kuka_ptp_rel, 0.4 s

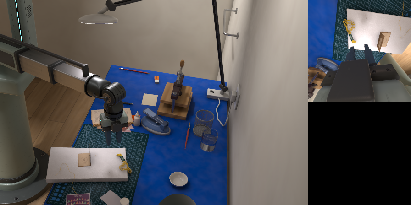R joints -63 97 173 159 0 -97 31, 431 734 129, 0 0 -100, 52 -86 0, 30. Camera 1457 980 1119, -79 -8 -60, -16 98 8

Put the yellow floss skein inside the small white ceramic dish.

PTP_REL {A1 -1.48, A2 -2.53, A3 7.9, A4 8.0, A5 -0.15, A6 2.06, A7 -3.17}
